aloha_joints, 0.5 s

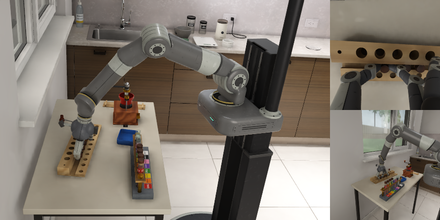R joints -6 59 -25 91 27 33 66, 668 -151 38, 12 -11 -99, -35 -94 6, 18, tips 0 -22 176, 30 117 164, 0 19 178, -30 117 163. Torso joints 872. Base. Camera 887 1380 1059, -33 -83 -45, -94 33 9
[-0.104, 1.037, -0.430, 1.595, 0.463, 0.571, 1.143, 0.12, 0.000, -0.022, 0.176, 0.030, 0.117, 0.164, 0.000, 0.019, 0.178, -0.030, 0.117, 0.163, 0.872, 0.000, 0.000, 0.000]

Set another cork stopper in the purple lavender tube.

[-0.115, 1.008, -0.442, 1.614, 0.451, 0.584, 1.140, 0.02, 0.000, -0.017, 0.174, 0.030, 0.110, 0.169, 0.000, 0.011, 0.175, -0.030, 0.101, 0.173, 0.872, 0.000, 0.000, 0.000]
